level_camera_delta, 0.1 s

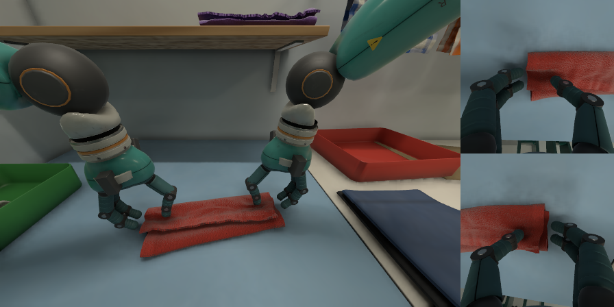R 89 248 248, -11 99 5, 99 10 12, 42, tips 0 -30 145, 12 29 147, -12 29 147. L -157 245 205, 9 99 9, 98 -11 18, 42, tips 0 30 146, 12 -29 147, -12 -29 147. Base. Head 0 29. Camera 288, 0 48 88, 100 0 0

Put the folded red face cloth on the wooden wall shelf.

R500510502500494500501t500500500i500500500m500500500 L500510499500494500501t500501501i500499500m500500500 B500500500 E500500
